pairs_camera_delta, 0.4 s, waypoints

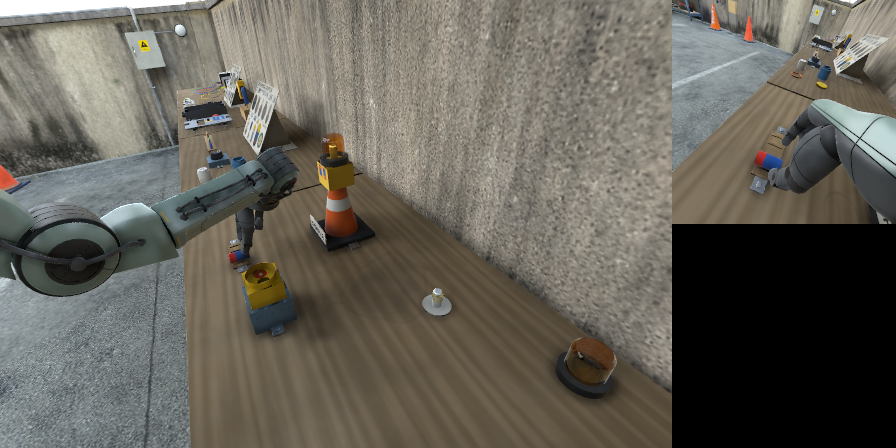R -233 41 812, -23 88 41, -39 -47 79, 28, tips 19 23 149, 19 89 150, 8 53 90, -13 48 80. Base. Camera 503, -9 -84 -53

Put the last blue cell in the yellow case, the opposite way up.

position x=+0 y=+16 z=+9 grip=-8 thumb thumb_x=+0 thumb_y=+5 thumb_z=+0 index index_x=+0 index_y=-7 index_z=+0 middle middle_x=+0 middle_y=+0 middle_z=-1 ring ring_x=-1 ring_y=+0 ring_z=+0
